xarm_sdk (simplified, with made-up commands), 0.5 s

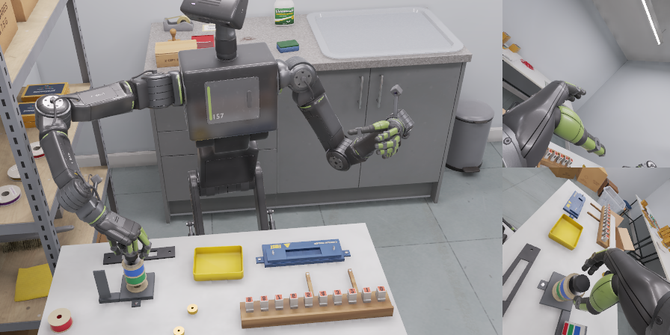R 468 -345 990, -1 -1 -100, 26 96 -1, 50, tips 15 14 124, 24 79 125, 6 80 125, -10 40 66, -22 39 60. L 431 292 1227, 24 -97 9, -92 -26 -29, 96, tips 15 12 123, 21 -106 124, 4 -106 125, -13 -107 122, -28 -104 102. Base. Camera 1606 -220 2023, -80 14 -58, 19 98 -3
right.set_servo_cartesian([468.4, -345.3, 989.7, -179.4, -0.5, 164.6])
right.set_gripper_position(446)
right.move_thumb(15.1, 14.1, 124.2)
right.move_index(23.8, 79.4, 125.1)
right.move_middle(6.0, 79.6, 125.4)
right.move_ring(-10.4, 40.1, 66.1)
right.move_little(-21.5, 39.1, 59.7)
left.set_servo_cartesian([431.3, 292.0, 1227.2, -72.0, -72.2, 176.8])
left.set_gripper_position(850)
left.move_thumb(15.0, 12.0, 123.1)
left.move_index(21.1, -105.6, 124.2)
left.move_middle(4.0, -106.2, 125.3)
left.move_ring(-12.6, -106.9, 121.5)
left.move_little(-28.1, -104.4, 102.2)
base.move(0.0, 0.0, 0.0)

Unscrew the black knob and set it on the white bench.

right.set_servo_cartesian([468.9, -344.3, 982.6, -179.7, -0.1, 130.9])
right.set_gripper_position(448)
right.move_thumb(15.2, 14.8, 124.3)
right.move_index(23.8, 79.8, 125.6)
right.move_middle(6.0, 79.7, 125.4)
right.move_ring(-10.5, 40.2, 66.1)
right.move_little(-20.9, 39.3, 59.2)
left.set_servo_cartesian([431.3, 292.0, 1227.2, -71.9, -72.2, 176.7])
